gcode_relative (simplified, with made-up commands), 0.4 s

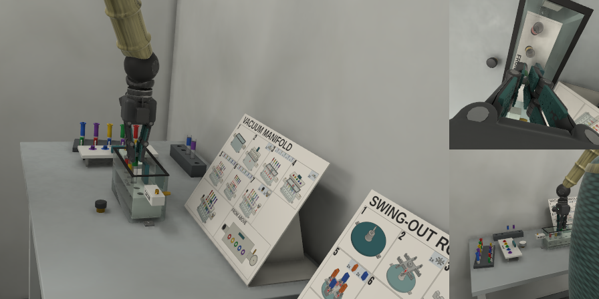R 645 -248 146, -1 0 -100, 99 -14 -1, 10. Camera 124 -1521 576, 51 82 -28, 86 -50 10

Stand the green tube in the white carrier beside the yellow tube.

G91 G1 X0.0 Y-0.4 Z-27.4 A0.0 B0.0 C0.0 S7.6
